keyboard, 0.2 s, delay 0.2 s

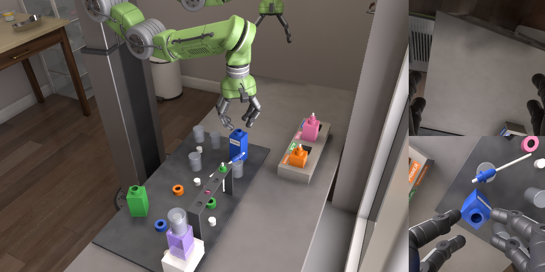R 60 554 811, 0 100 0, -99 0 -15, 33, tips 18 -26 146, 18 23 145, -18 24 145, -18 -23 145. L 222 508 1304, -3 99 -17, 98 0 -17, 126, tips 18 74 147, 18 -74 147, -18 -74 147, -18 74 147. Base. Camera 1453, -4 59 80, 100 6 0

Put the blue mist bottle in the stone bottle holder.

R> f3 z9
